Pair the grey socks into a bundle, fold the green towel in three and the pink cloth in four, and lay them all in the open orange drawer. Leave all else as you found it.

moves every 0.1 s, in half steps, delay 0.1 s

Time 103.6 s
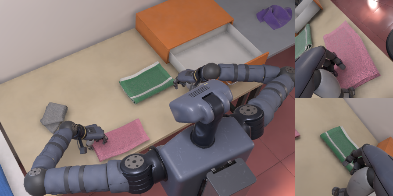C554 R556864524500600500420500560033t515514624i515580626m506543574r490540566l478539559e656817507 L462898470503600502412504452027t515483625i515424625m506457574r490460566l479461560e423820390

L505528493
L502518498
hold
hold
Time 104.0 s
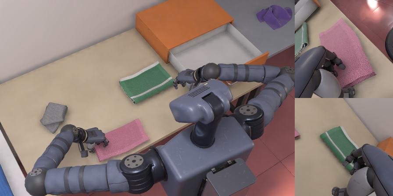C554 R556864524500600500420500560033t515514624i515580626m506543574r490540566l478539559e656817507 L463903470503600502412504452027t515483625i515424625m506457574r490460566l479461560e424822390

hold
L500504498i500499501
L500506498
hold
L500508500
hold
L500508498i500498500
hold
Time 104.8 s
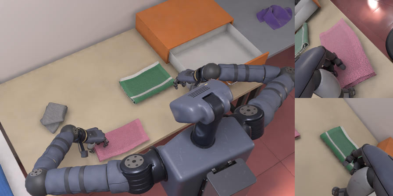C554 R556864523500600500420500560033t515514624i515580626m506543574r490540566l478539559e656817507 L463903470504600503413505452027t515483625i515425625m506457574r490460566l479461560e424822390

hold
Li500497500
Lt500495499i500503500
Lt500494499i500504500
Lt500495500
L500508498t500496500i500504500
Li500504500
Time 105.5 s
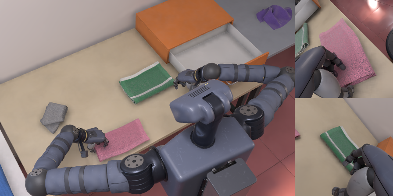C554 R556864523500600500420500560033t515514624i515580626m506543574r490540566l478539559e656817507 L464903470504600503413505452022t515478624i515426625m506457574r490460566l479461560e424822390

L498510498t500496500i500505500
hold
Lt500496500
Lt500496500i501505500
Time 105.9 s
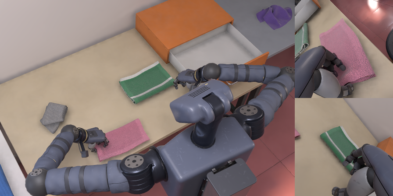C554 R556863523500600500420500560033t515514624i515580626m506543574r490540566l478539559e656817507 L464903470504600503412505452017t515474624i515427625m506457574r490460566l479461560e424822391

Lt500496500i501500500
Lt500496500
hold
Lt500497500i500499500
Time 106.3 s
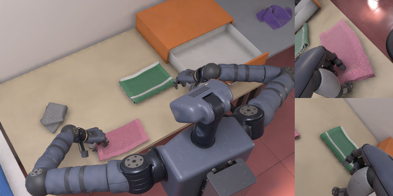C554 R556864523500600500420500560033t515514624i515580626m506543574r490540566l478539559e656817507 L464903470504600503413505452013t515469624i515426625m506457574r490460566l479461560e424822391

L498510496t500497500
Lt500496500
Li500499500
Lt500496500
Lt500496500
Li500499501
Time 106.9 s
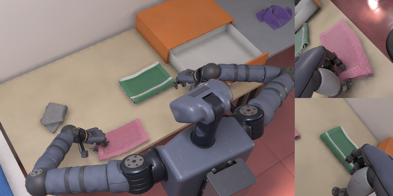C554 R556864523500600500420500560033t515514624i515580626m506543574r490540566l478539559e656817507 L464903470504600503413505452009t515465624i515426625m506457574r490460566l479461560e424822390

Lt500496500
Lt500496500
hold
Lt499496500
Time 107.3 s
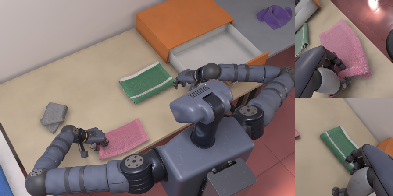C554 R556863523500600500420500560033t515514624i515580626m506543574r490540566l478539559e656817507 L464903470504600503413505452004t516460625i515426625m506457574r490460566l479461560e424822390

Lt499495500
Lt500495500
hold
Lt501496498i501505500
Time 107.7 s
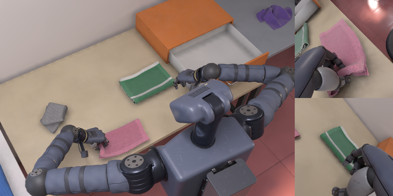C554 R556863523500600500420500560033t515514624i515580626m506543574r490540566l478539559e656817507 L464903470504600503413505452000t515456625i515426625m506457574r490460566l479461560e424822390

Lt502484494i502518497m500500497r500500498l500500498
Lt503474488i504528492r500500497
Lt503474487i504531490m500500497l501500497
Li504529490m500500497r500500497
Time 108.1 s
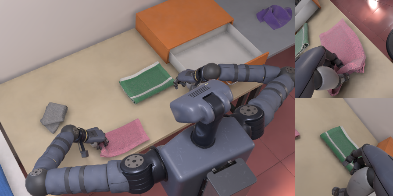C554 R556864524500600500420500560033t515514624i515580626m506543574r490540566l478539559e656817507 L464903470504600503413505452000t516449623i515428625m506456572r490460564l478461558e424822391

Lm500500497r500500497l501499498
Lm500500497r500500497l501500498
Lm500500497r500500497l500500498
Lm500500497l500500498
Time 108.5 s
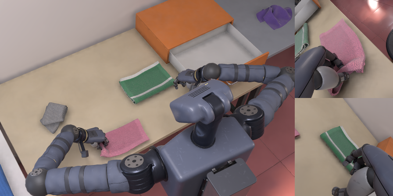C554 R556864524500600500420500560033t515514624i515580626m506543574r490540566l478539559e656817507 L464903470504600503413505452000t516449623i515429625m506456569r490460561l479460555e424822391

L498506496m500500497r500499497l500500498
L504488500m500500497l500499498
L513466505m500500497l500499498
L530446515r499499498
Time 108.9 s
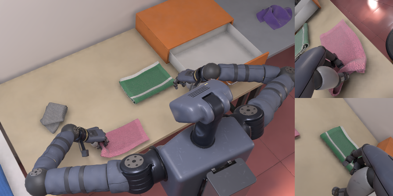C554 R556864524500600500420500560033t515514624i515580626m506543574r490540566l478539559e656817507 L464902470504600502413504452000t516449623i516430625m506456566r490459558l479460553e424822390

L545434523498500502500m500499498l500499499
L558436532r500499499l500499499
L564446537r500498499
L571462541e503486562
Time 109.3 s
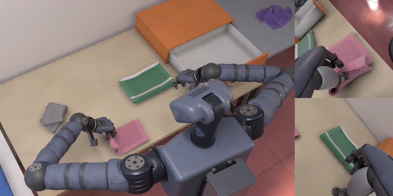C554 R556863524500600500420500560033t515514624i515580626m506543574r490540566l478539559e656817507 L475888475502600501412503452000t517449623i516430625m506455563r490458556l478458551e423818394

R500500500 L575476540498500502500e508492574
L577496542e514508577
L577516542e520516578
L573534539500500500500
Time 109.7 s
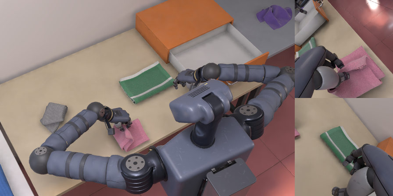C554 R556863524500600500420500560033t515514624i515580626m506543574r490540566l478539559e656817507 L491885485501600500412501452000t517449623i516430625m506455563r490457556l478458551e425818409

L566544535500500502500
L553550528
L538550520
L526542513
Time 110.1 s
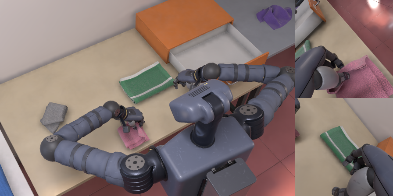C554 R556864524500600500420500560033t515514624i515580626m506543574r490540566l478539559e656817507 L504894492500600500412500452000t517449623i516430625m506455563r490457556l478458551e431823424

L517532508
L508518503
L502506502
hold
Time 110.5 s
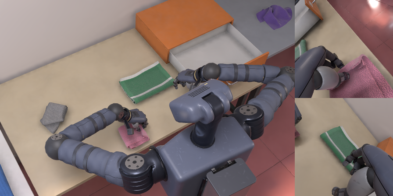C554 R556863524500600500420500560033t515514624i515580626m506543574r490540566l478539559e656817507 L507900493501600500412500452000t517449623i516430625m506455563r490457556l478458551e434828428

hold
L500500500t501481490i503524492r500500501l500500501
L500498500t499504499i501510498m500500502r500500503
L500494500t499528502i500493500m500501506r500502507l500501504
L500494500t499537502i500486501m500501508r500503508l501502505
L500494500t499536500i499482501r500502506
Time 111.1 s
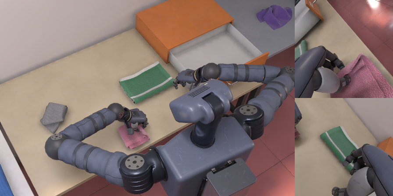C554 R556864524500600500420500560033t515514624i515580626m506543574r490540566l478539559e656817507 L507899493501600500412500452007t516464624i516429625m506456567r490458561l478459554e434827428

L500494500t499525498i499491500m500500505r500501503
Lt500511499m500500504r500500502l500500502
Lt500501500i500501500
Lt500496500l500500502
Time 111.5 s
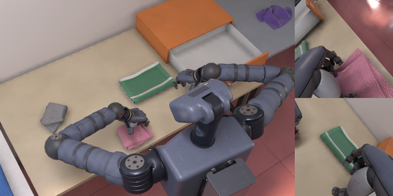C554 R556863524500600500420500560033t515514624i515580626m506543574r490540566l478539559e656817507 L507898493501600500412500452043t515494624i515416625m506456574r490460565l478460557e433827428

Lt500496500
R498500498500498500500t500496500i500504500 L498496500t500503500i500495500
R487504491500492500500t500495500i500505500 L490478501500498500500t500513500i500487500e494480499
R472510483500484500500t500495500 L478458504500494500500t500520499i500480498l500501501
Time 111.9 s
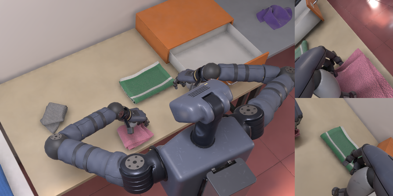C554 R555864523500600500419500559036t515512624i515582626m506543574r490540566l478539559e656817507 L507897493501600500412500452043t515492624i515413626m506456575r490460566l478460559e433827428

R459516474500474500500 L453452509500488500500t500516499
R450518469500468502500e464514522 L427456512500480500500t500510499i501491499
R446518468500466502500e460512524 L407470516500476500500l501500500
R446518466500466500500 L401486517500474500500i500499500
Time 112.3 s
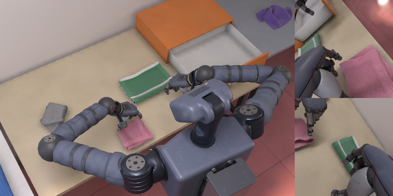C554 R548867519500600500411500545040t515509624i515585626m506543574r490540566l478539559e650820511 L497889495500600500417500444070t515511623i515396624m506456575r490460566l478461560e429820423

R446520466500466500500 L399496517500472500500
R446518468500466502500 L399500517500472500500
R448520465500464502500 L399500519500474500500
R446520466500464502500 L399500519500474500500
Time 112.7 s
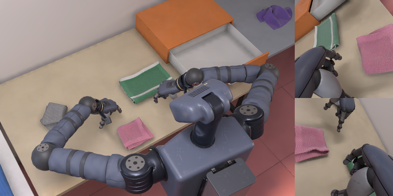C554 R534871510500600500401500517041t515508624i515585626m506543574r490540566l478539559e640824516 L473887499501600500432501427072t515512623i515394624m506456575r490460566l479461559e426819413

R446518468500466500500 L399500519500472500500e494492481
R446518468500466500500 L399502517500472500500e494490485
R446520466500466502500e439510515 L399500517502472500500
R446518466498466502500 L399500517500472502500
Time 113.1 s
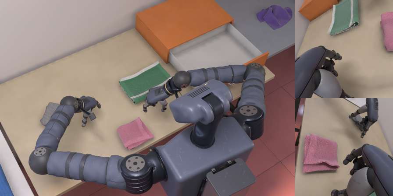C554 R523876503499600500400499491041t515508624i515585626m506543574r490540566l478539559e627828520 L451887503501600501448501414072t515512623i515394624m506456575r490460566l479461559e424818409

R448518467498466500500 L401500519500472502500
R448522467500466500500 L401502519500474500500
R448530467500466502500 L401502519500474500500
R448536469500468502500 L405504516500474502500
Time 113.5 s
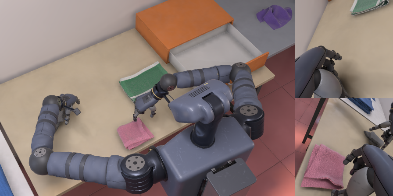C554 R511880496499600500406499465041t515508624i515585626m506543574r490540566l478539559e613830523 L429887507501600501467501406072t515512623i515394624m506456575r490460566l479461559e425818409

R457544472500472500500 L417510515502476502500
R465548478500478500500 L429514514502480500500
R476544484500484502500 L447516510500486500500
R485534490500488502500 L463512508500490502500
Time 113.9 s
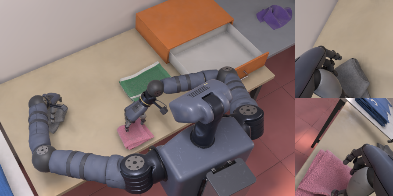C554 R502890490499600499415499448041t515508624i515585626m506543574r490540566l478539559e600836521 L412889510502600502483502401072t515512623i515394624m506456575r490460566l479461559e426821412

R493520495 L480506504500494502500
L496502500
hold
L500500498
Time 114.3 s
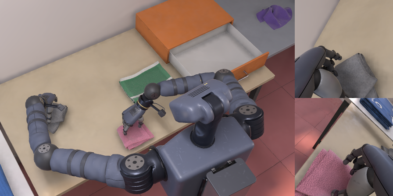C554 R501893489499600499417498445041t515508624i515585626m506543574r490540566l478539559e597838520 L408891511501600502486502401072t515512623i515394624m506456575r490460566l479461559e427822415

hold
hold
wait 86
R506516503 L501526506
R511532509500498500500 L503552512e513522527
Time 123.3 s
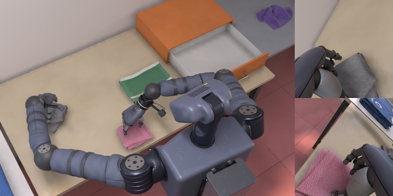C554 R501893489499600499417498445041t515508624i515585626m506543574r490540566l478539559e597838520 L408891511501600502487502401072t515512623i515394624m506456575r490460566l479461559e427822415

R509536509 L503556510
R504528504 L500542504
R500518498 L500528498
R500512498 L500516498
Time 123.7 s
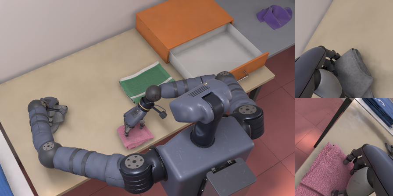C554 R502900491499600499417498444041t515508624i515585626m506543574r490540566l478539559e599841518 L408901513501600501486501401072t515512623i515394624m506456575r490460566l479461559e430827419

Ri500501500 L500508500
hold
L500504500
hold
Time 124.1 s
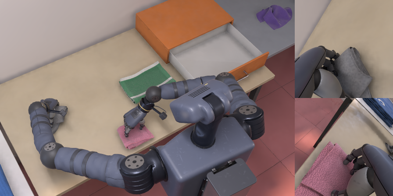C554 R502901491498600499417498444041t515508624i515584626m506543574r490540566l478539559e599842518 L408903513500600502487502401072t515513623i515394624m506456575r490460566l479461559e430828420

Ri500502499
Rt500505500i500496500 Lt500495502i500510502
Ri500495500 L500506500
R500508500i500494500 L500508500i500509501
Rt500505500i500495500 L500510500t500494501i500505500
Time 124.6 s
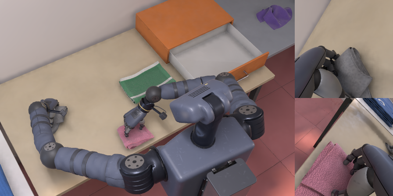C554 R502901491498600499417498444039t515509624i515583625m506543574r490540566l478539559e599842518 L408903513500600501487501401068t515512623i515402625m506456575r490460566l479461559e430828420

R500508500i500495500 Lt500495501i500505500
Ri501495500 L500510500t500494501i500505500
R500508500i501495500 Lt500490502i500505500
Rt501505500 L500510500t500489502i500505500
Ri500495500 Li500506500
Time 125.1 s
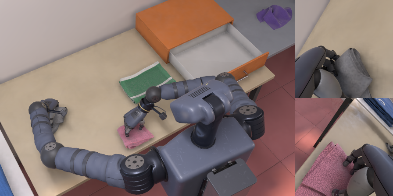C554 R502901491498600499417498444036t514510624i515579625m506543574r490540566l478539559e598842518 L408904512500600501487501401065t515512623i515409625m506456575r490460566l479461559e430829420

R500510500t501500500i500495500 Lt501494502i500506500
Ri500495500 L500512502i500506500
Ri501495500 Li500506500
Ri501495500 Li500505500
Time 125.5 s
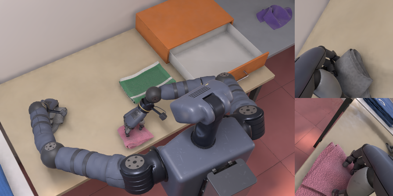C554 R502901490498600499417498444035t514510624i514577625m506543574r490540566l478539559e598842518 L409904513500600501487501401061t514511623i515415625m506456575r490460566l479461559e431829420

Ri501494500 Lt501494501i500505500
Ri500494500 Li500505500
R502508502 Li500505500
Ri500493499 Lt501494502i500505500
Li500505500
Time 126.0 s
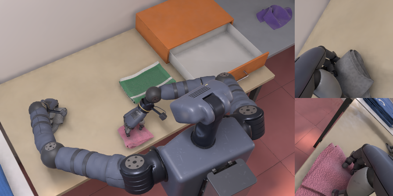C554 R502901490498600499417498444034t514510624i515574626m506543574r490540566l478539559e598842518 L409903513500600501487501401059t515512623i515420625m506456575r490460566l479461559e431829420

Ri500493499 Li500505500
Ri500495500 Li500505500
R500510502 Li501505500
Ri501495500 L500514498i501505500
Ri501494500 Li500505500
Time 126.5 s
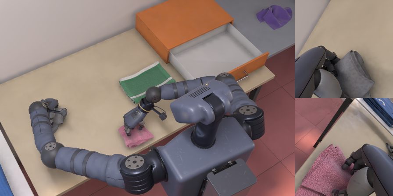C554 R502901490498600499417498444032t514510624i515570626m506543574r490540566l478539559e598842518 L409903513500600501487501401057t514512623i515424625m506456574r490460566l479461559e431829420

Ri501493500 Li500505500
Ri501493499 Li500506500
Rt501504500
R502510502t501517499i502484496m500500498r500500498l500501499 Li500507500
Rt502528496i504475491m500500497r500500497l501500497
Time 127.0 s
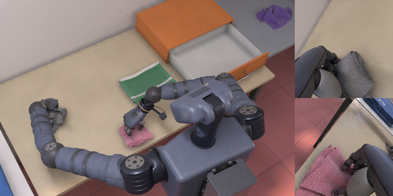C554 R502901490498600499417498444030t514510624i515566626m506543574r490540566l478539559e598842518 L409903513500600502487502401057t514513623i515425626m506456574r490460566l479461559e431829420

Rt503533493i505472488m500500497l501501497 Li501508499
Rt503529492i504477489m500500497r500500497 L498514496i501509499
Rm500500497r500500497l501500498 Li501509499
Rt502526493i504479491m500500497l500500498
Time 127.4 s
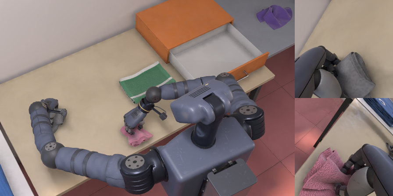C554 R502901491498600499417498444011t515522623i517553622m507543571r490540563l479540557e598842518 L409903513500600502487502401055t514513623i515429626m506456574r490460566l479461559e431829420

Rt502527492i504478490m500500497r500500497l500500498 Li500506500
Rt502528492i504477489m500500497l500500498 L500516498i500506500
Rt503529491i505475488m500500497r500500497l500501498 Li500507500
Rt503530491m500500497l500501498 L498516496i501508499
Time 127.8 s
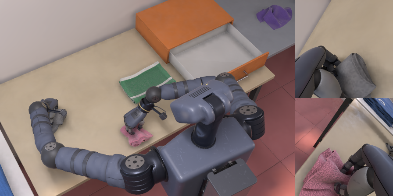C554 R502901491498600499417498444010t515523624i517553623m507544567r491540560l479540554e598842518 L409903513500600502487502401052t514512623i515433626m506456574r490460566l479461559e431829420

Rt503531490i505474487r499501498l500501498 L498516496i501509499
Rt503532490i505473487m500501498 Li502510499
Rl500501499
Rt503534489i505472486m500501499r500501499 Li501509499
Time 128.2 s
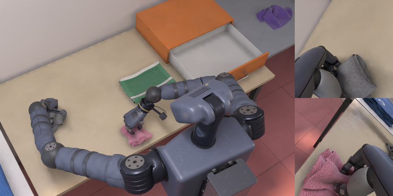C554 R502901490498600499417498444010t515522624i517551624m507544564r490541557l479541552e598842518 L409903513500600502487502401050t515512623i515438627m506456574r490460566l479461559e431829420

Ri506472486 L500516496i501510499
Rt503535488i506472485r500502499
Rt503536488i506471484 Li501510498
Rt503537488 Lt500492502i501507498
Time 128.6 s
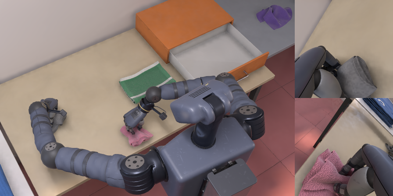C554 R502901490498600499417498444010t515522625i517549625m507545563r490542556l478542551e598842518 L409903513500600502487502401047t515512623i516444627m506456574r490460566l479461559e431829420

Lt501480504i503516494m500500498r500500498l500500499
Lt501467503i505524488m500500497r500500497l500500497
Rt503537487 Lt501460501i505526485m500500497
Ri506470483 Lt502462500i504517489m500500497r500500497l501500497
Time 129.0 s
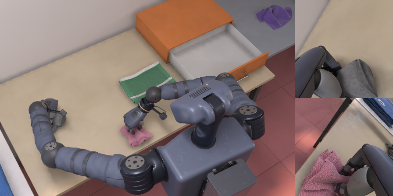C554 R502901490498600499417498444010t515522625i517550625m507545563r490543556l478542551e598842518 L408903512500600500487500401034t515508624i519462621m506456573r490460564l479461558e431829421

Lt502468499i502510493m500500497r500500497
Lt502470498i502511492m500500497l501499498
Li503512492m500500497r500500497l500500498
Lm500500497l500500498
Lt503471497i503513491m500500497r500499497l500500498
